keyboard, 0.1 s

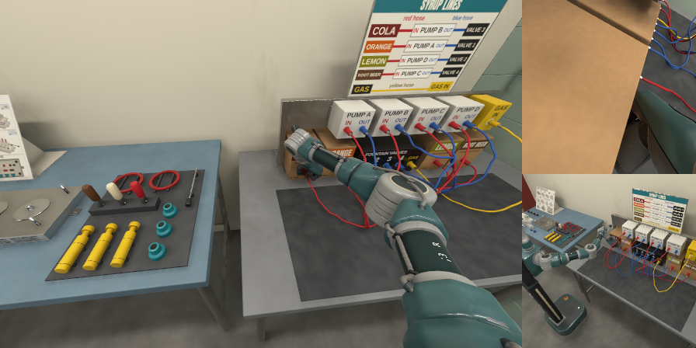R 184 532 601, -20 96 21, 98 18 11, 3, tips 15 34 105, 18 59 108, 7 45 63, -10 42 56, -22 42 51. Base. Head -6 41. Camera 566, 0 66 75, 100 0 0

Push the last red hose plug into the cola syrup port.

> x3
